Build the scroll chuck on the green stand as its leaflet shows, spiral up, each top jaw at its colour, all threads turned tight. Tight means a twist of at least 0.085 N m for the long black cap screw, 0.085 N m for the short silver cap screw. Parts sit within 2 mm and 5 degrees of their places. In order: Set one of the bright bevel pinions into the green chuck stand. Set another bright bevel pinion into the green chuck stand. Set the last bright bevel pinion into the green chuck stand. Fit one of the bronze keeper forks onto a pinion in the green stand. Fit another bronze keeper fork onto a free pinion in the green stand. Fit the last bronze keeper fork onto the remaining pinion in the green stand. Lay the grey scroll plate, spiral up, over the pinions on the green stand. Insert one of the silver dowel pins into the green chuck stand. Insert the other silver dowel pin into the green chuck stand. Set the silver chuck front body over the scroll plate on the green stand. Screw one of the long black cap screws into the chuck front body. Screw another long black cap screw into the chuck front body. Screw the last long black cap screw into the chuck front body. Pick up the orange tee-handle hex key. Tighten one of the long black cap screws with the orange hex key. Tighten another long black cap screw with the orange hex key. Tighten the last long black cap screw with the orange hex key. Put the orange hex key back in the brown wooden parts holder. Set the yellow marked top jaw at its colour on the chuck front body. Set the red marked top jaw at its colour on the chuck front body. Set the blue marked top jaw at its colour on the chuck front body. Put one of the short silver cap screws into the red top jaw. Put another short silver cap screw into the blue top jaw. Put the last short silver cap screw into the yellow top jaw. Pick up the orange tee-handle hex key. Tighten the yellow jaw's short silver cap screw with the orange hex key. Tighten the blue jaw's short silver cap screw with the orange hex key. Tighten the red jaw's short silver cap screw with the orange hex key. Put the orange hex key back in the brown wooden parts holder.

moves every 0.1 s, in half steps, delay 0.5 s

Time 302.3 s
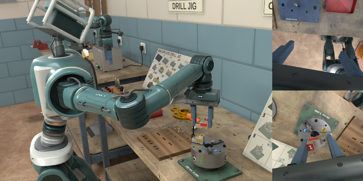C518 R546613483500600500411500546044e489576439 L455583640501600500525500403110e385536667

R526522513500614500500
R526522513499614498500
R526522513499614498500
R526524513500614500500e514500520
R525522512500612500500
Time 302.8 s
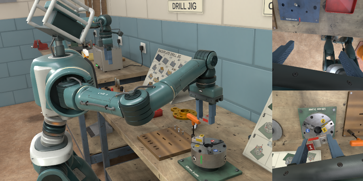C518 R551612485500600500463500593044e492576443 L455583640501600500525500403110e385536667

R524520510499604498500
R521522509500592500500
R516532508502568499500
R509540506500542500500
R504536502500520500500
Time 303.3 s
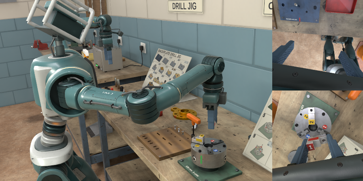C518 R558619488499600499559502581044e497577448 L455583640501600500525500403110e385536667

R502526499
hold
R500504500
hold
hold
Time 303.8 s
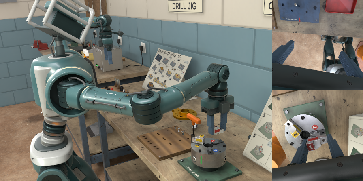C518 R561627490499600499592502539044e499580451 L455583640501600500525500403110e385536667

R498506501
R498514501500498500500
R500518500
R500514500500498500500
R500508500
hold
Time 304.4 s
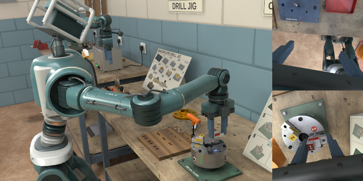C518 R561629490499600499592501539044e499581451 L455583640501600500525500403110e385536667

hold
hold
R499502498
R500506497
R500510497
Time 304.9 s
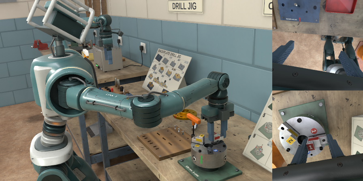C518 R561632490499600499592501540044e499582451 L455583640501600500525500403110e385536667

R500512500
R500508500
hold
R500504500501500502500
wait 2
R500504500500500500510
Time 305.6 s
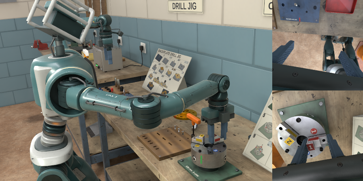C518 R561634490499600499592501540044e498583450 L455583640501600500525500403110e385536667

R500504500500500500508
R500504500
hold
hold
hold
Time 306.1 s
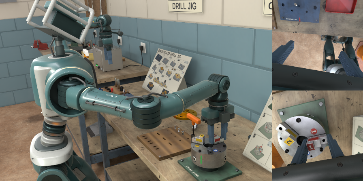C518 R561634490499600499592501540044e498583450 L455583640501600500525500403110e385536667

R500490500
R498474501
R500450503500498500500
R498436511500490500500
R497444548500460500500
R494464588500428500500
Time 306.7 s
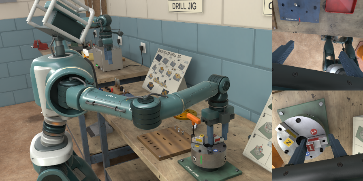C518 R561634490499600499592501540052e498583450 L455583640501600500525500403110e385536667

R492480613500410500500
R491486619499404498500
R492492621499402498500
R494500619500402500500
R492518616500404500500
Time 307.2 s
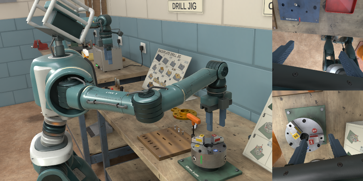C518 R561622499499600500578501563052e502578455 L455583640501600500525500403110e385536667

R492538613500408500500
R493550608500410500500
R495554607500412500500
R493554608502412499500
R492554606502414499500
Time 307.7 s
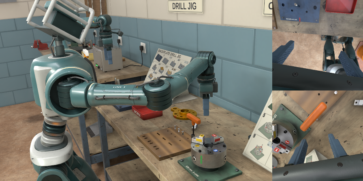C518 R559621530500600499502501600052e510577475 L455583640501600500525500403110e385536667

R495550597502420499500
R495548582500432500500
R498548556500454500500
R498548531500474500500
R501538512
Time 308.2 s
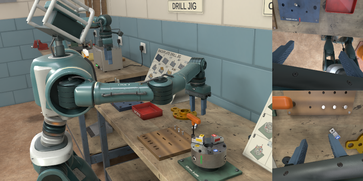C518 R557635558500600500430500571052e512582498 L455583640501600500525500403110e385536667

R500526503
R502512499
hold
hold
hold
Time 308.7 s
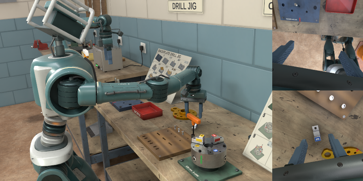C518 R556647571499600499409499541052e510587513 L455583640501600500525500403110e385536667

R502510499502500499486
R503522500
R504538499500502500500
R503546500
R501540502500502500500
R501526502
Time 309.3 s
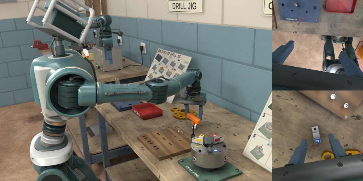C518 R556649571500600500409500541048e510588512 L455583640501600500525500403110e385536667

hold
hold
R500500500
hold
R500500500500500500462
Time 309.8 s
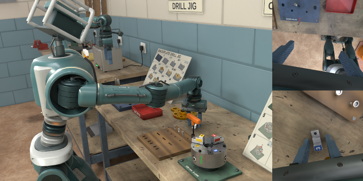C518 R556658571500600500409500542038e508593515 L455583640501600500525500403110e385536667

hold
hold
hold
R500500500
hold
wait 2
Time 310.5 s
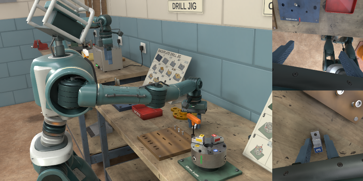C518 R556659571500600500409500542022e508593515 L455583640501600500525500403110e385536667

R500488500
R500472500
R500444500
R498422494
R498406470500496500500
R496404439500494500500
R495414413500492500500
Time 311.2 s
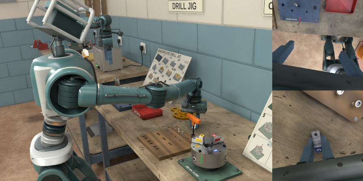C518 R556657571500600500409500542018e509592514 L455583640501600500525500403110e385536667

R493424400498490501500
R493430393498488501500
R493432390500488503500
R492444385500488503500
R492456381498488501500
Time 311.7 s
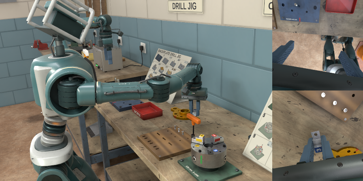C518 R556636563501600500408500540018e512582499 L455583640501600500525500403110e385536667

R493474375498488501500
R493488373500488500500
R493502373500488500500
R493506373498488501500
R493510373498488501500
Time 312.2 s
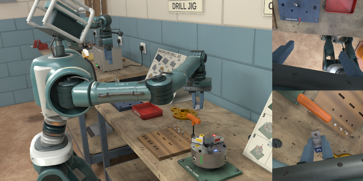C518 R554620535500600500405500530018e509576473 L455583640501600500525500403110e385536667

R493514375498488501500
R494522387498488501500
R495530403500490500500
R497542436500494500500
R499550467
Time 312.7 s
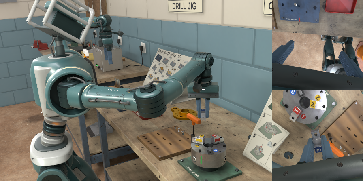C518 R553618502500600499402500520018e498577450 L455583640501600500525500403110e385536667

R500542490498498501500
R500528497
R500512500
Re499494498
hold
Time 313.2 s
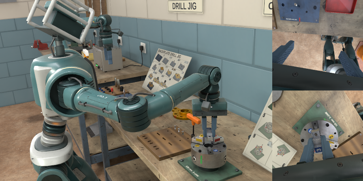C518 R551626478499600499401499512018e488580438 L455583640501600500525500403110e385536667

hold
R500504500502500499500
R502510499
R502514499
R500512500
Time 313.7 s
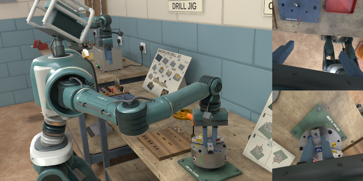C518 R551631477499600499401499511018e488580438 L455583640501600500525500403110e385536667

R500508500
R500504500
hold
hold
R500504500500500500510
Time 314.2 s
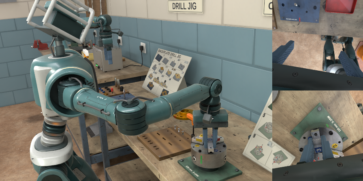C518 R551633477499600500401499511018e488581438 L455583640501600500525500403110e385536667

hold
hold
hold
hold
hold
R500488500
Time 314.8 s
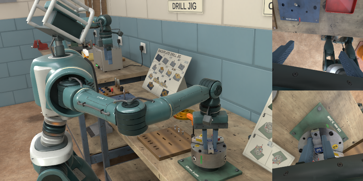C518 R551634477499600500401499511028e488581438 L455583640501600500525500403110e385536667

R500474500
R499452506
R496440518
R490448556500494500500
R483466593500490500500
R480482614498488501500
R479486620498490501500
R479490620500488500500e546490561
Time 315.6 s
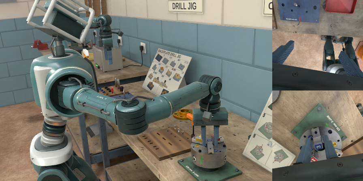C518 R551627478500600500401500511028e488579439 L455583640501600500525500403110e385536667

R481492622500488500500e545490566
R479496620500488500500e542494570
R479500620501488502500e540498577
R481502619501488502500e536496582
R482508616500490500500
